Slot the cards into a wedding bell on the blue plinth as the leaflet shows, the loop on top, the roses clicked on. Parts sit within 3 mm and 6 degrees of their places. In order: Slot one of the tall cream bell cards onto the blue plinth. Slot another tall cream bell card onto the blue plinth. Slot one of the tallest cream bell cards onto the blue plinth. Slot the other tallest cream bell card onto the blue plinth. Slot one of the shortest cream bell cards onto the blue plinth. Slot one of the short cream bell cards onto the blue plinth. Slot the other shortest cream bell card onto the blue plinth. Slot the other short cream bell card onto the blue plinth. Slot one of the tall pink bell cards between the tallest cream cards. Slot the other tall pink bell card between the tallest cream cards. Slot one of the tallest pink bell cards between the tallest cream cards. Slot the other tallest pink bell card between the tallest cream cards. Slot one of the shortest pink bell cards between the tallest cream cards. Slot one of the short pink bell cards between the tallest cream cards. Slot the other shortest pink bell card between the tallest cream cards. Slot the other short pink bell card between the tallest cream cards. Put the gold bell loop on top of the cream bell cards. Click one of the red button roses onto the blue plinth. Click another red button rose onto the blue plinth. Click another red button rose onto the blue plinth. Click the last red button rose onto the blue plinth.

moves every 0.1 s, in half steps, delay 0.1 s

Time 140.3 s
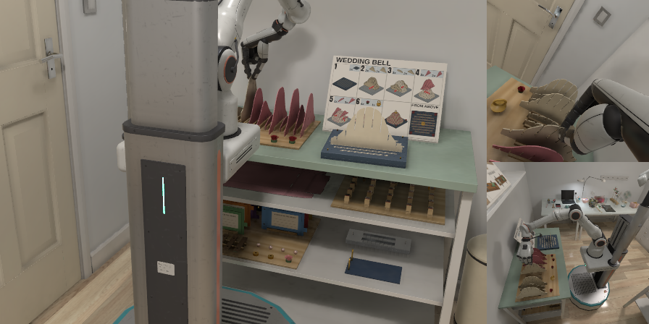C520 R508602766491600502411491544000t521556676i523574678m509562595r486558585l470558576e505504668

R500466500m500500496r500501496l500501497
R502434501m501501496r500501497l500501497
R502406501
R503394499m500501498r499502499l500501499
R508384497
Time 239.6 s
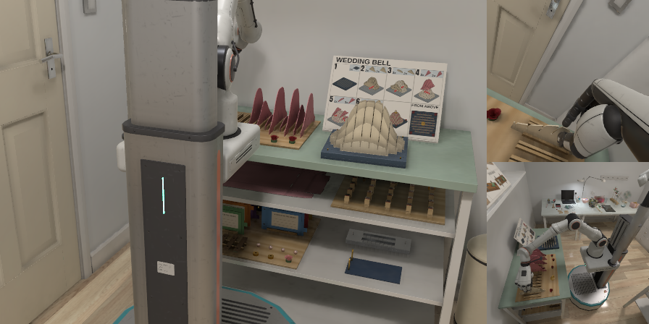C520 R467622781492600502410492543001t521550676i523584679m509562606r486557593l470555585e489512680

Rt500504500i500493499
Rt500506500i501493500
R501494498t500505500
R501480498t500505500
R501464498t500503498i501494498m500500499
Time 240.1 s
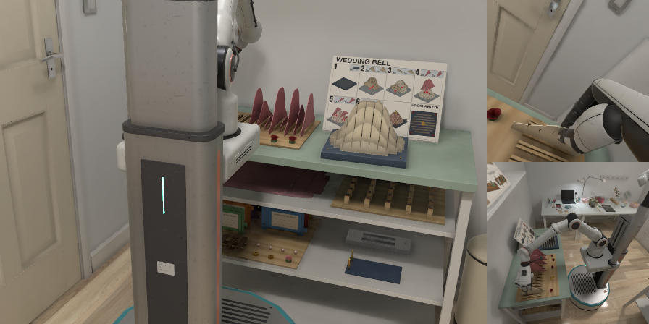C520 R467622781492600502410492543000t521555677i523576679m509562606r486557593l470555585e489512680

R501458498t501508497i501491497m500500496r500501497l500500497
R501466498t501513495i502488496m500499495r500500496l501500496
R501478498t502516495m500500495r500500496l501501496
Rm500500495r500500496l501501496
Rt501515495m500500496r500500496l501501496
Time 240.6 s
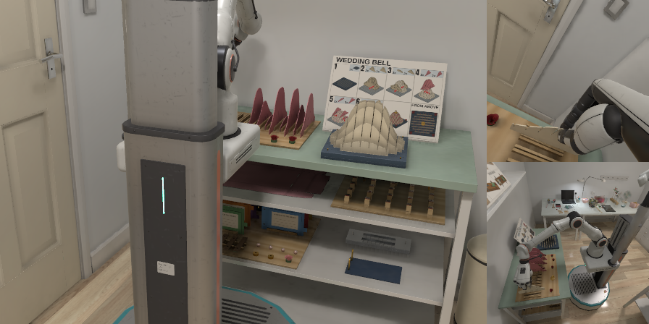C520 R467614781492600502410492543000t521554677i524571678m509561601r486557590l470556581e489508678

Rm500500496r500501496
R501494498m500500496r499501496l500501497
R503468499m500500496r499501496l500501497
R503436499t502515495m500500496r499501496l500501497
R508408497500502500500i501491497m500501496l500501497
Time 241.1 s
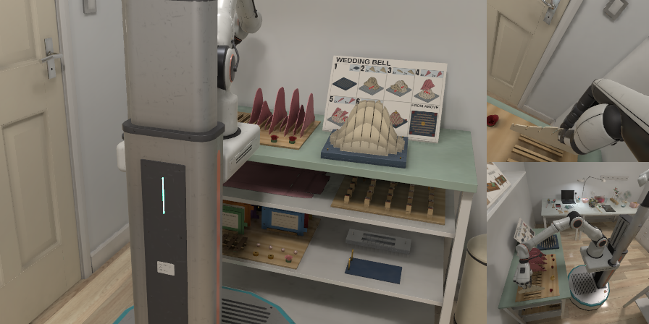C520 R467610781492600502410492543000t521554677i524571678m509562593r486558583l470558575e489506676

R520398493498506499500
R548404482498516499500m500502498r500502498l500501498
R574420469499524497500
R596448458499530497500
R606472455499534497500
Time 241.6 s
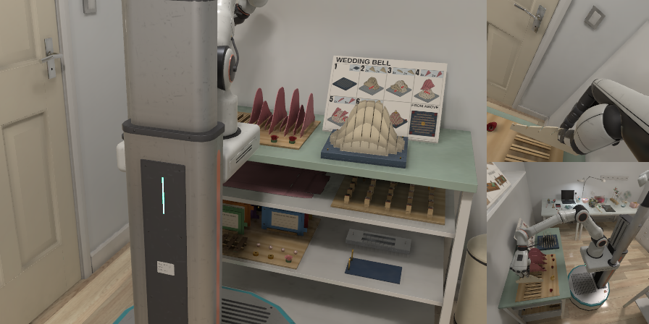C520 R479586777494600503417493556000t521554677i524572678m509564589r486560579l469559572e491495662

R611486453499538497500
R611488451497538497500
R611488451498536495500
R613488452498536495500
R611488451498536495500
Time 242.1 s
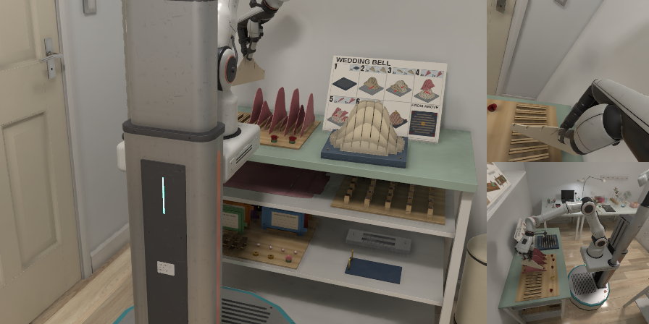C520 R509582765497600504441495581000t521554677i524572678m509564589r486560579l469559572e495488648

R611488451498534495500
R611488453497534497500
R613488454495534496500
R611488453495534496500
R613486452496534494500
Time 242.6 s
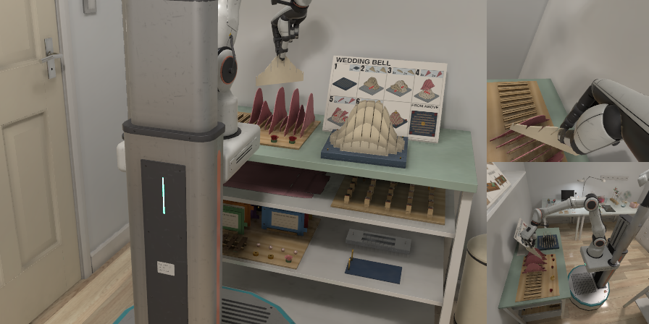C520 R540579752499600502471498596000t521554677i524572678m509564589r486560579l469559572e499485640

R611488453498532495500
R611488453498530495500
R611488453497530497500
R611486453495530496500t503515495i502492497r499501500
R613488454495530496500
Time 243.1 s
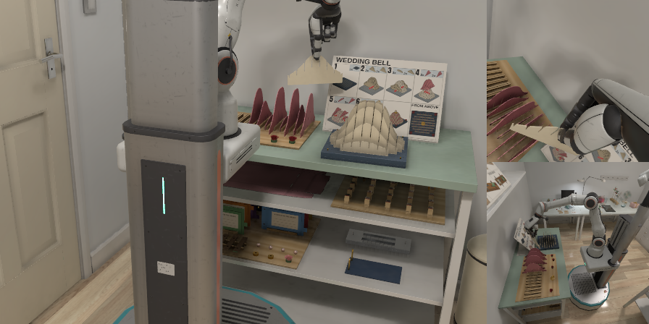C520 R571576740501600500501500600000t521554677i524572678m509564589r486560579l469559572e505486637

R610488455497528497500
R611488453497528497500
R609492452497530497500
R606510454497530497500
R597534454497526497500
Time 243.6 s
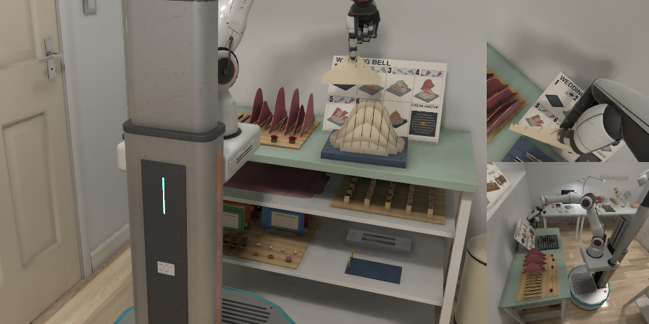C520 R598574728501600497525503597000t522554677i525571678m509564589r485561579l469559572e513489637

R567566462497518497500
R536590469500510496500
R510592480500504496500
R499582487t502516495i500494498
R495566491
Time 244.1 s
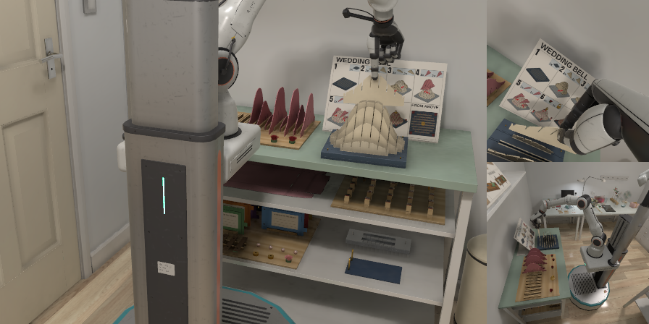C520 R615594719501600495540504592000t522554677i525571678m509564589r485561579l469559572e522495639

R493556491
R494548493
R494544493
R496534494
R496524494
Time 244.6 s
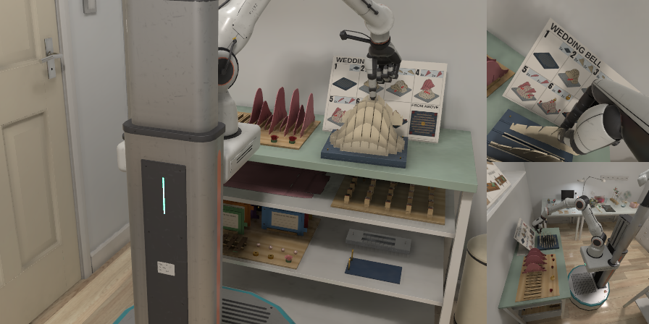C520 R614608717502600495539504592000t522554677i524572678m509564589r485561579l469559572e525497640

R497514497
R499508497
hold
R496498499
hold
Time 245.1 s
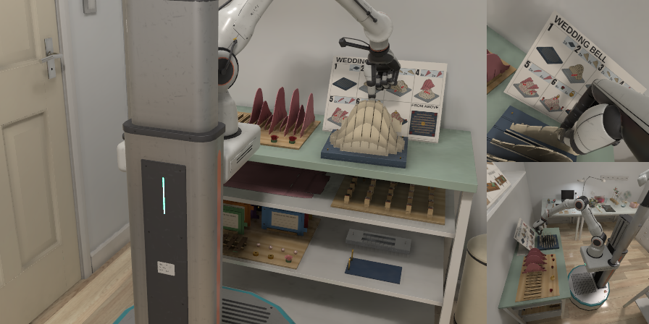C520 R614612717502600495539504592000t522554677i524572678m509564589r485561579l469559572e526498640

hold
hold
Rt503516495
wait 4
R496496499
hold
R496498499
hold
hold
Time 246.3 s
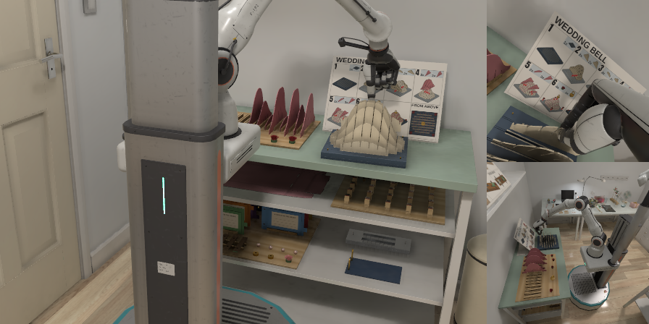C520 R613612717502600495539503592000t522554677i524572678m509564589r485561579l469559572e525498640

R498496499497502501500
R497496501495504502500
R497498501496504500500
R496502499496504500500
R496504499
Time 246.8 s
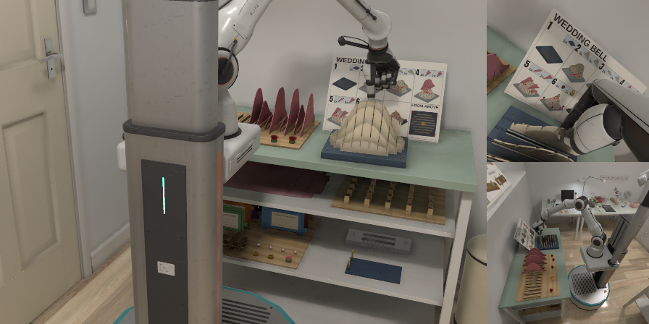C520 R613612717501600492542507590000t522554677i524572678m509564589r485561579l469559572e525498641

R496504499
hold
R499500497
hold
hold
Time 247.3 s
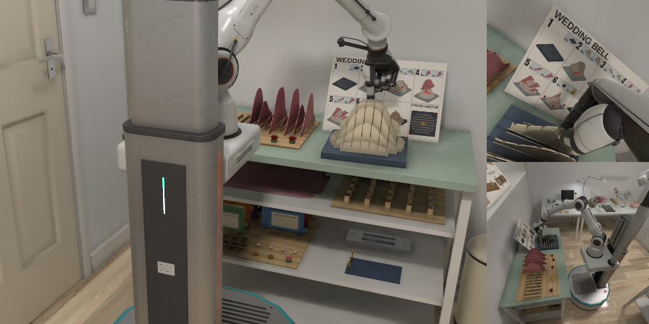C520 R613613717501600491542508590000t522555677i524572678m509564589r485561579l469559572e526498642

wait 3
R496506499501498498500
R497514497
R498516495
R498514495502500501500
R497512497
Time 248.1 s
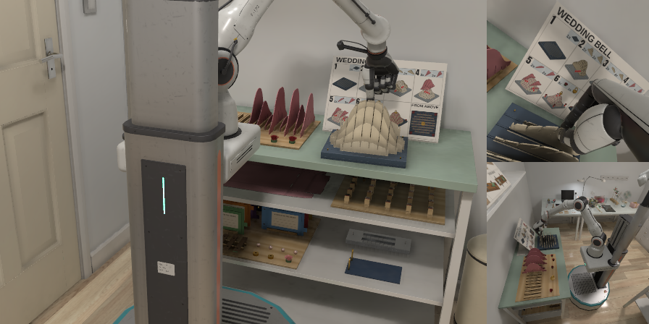C520 R613616716501600492541507591000t522555677i524572678m509564589r485561579l469559572e527499642

R496510499
R496504499
R494500498
R499500497501500503500
R503502497502500505500
